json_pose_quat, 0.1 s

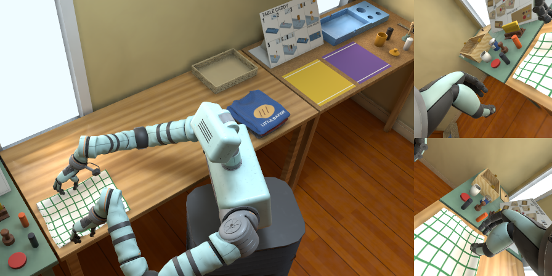R 625 -139 149, 3 2 -100, 96 27 3, 30, tips 13 18 104, 18 60 105, 3 61 105. L 568 65 149, 3 1 -100, -98 -21 -3, 29, tips 13 -18 105, 18 -60 105, 3 -60 105. Base. Camera 387 889 1491, -17 -66 -73, -98 19 6
{"right": {"position": [0.625, -0.139, 0.149], "rotation": [0.007, 0.602, 0.798, 0.016], "gripper": 0.030, "thumb": [0.013, 0.018, 0.104], "index": [0.018, 0.060, 0.105], "middle": [0.003, 0.061, 0.105]}, "left": {"position": [0.568, 0.065, 0.149], "rotation": [0.011, -0.778, 0.628, -0.009], "gripper": 0.029, "thumb": [0.013, -0.018, 0.105], "index": [0.018, -0.060, 0.105], "middle": [0.003, -0.060, 0.105]}, "base": [0.000, 0.000, 0.000]}

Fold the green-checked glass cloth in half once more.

{"right": {"position": [0.644, -0.149, 0.142], "rotation": [0.007, 0.595, 0.804, 0.017], "index": [0.018, 0.061, 0.105]}, "left": {"position": [0.583, 0.050, 0.142], "rotation": [0.012, -0.784, 0.621, -0.013], "middle": [0.003, -0.061, 0.105]}}
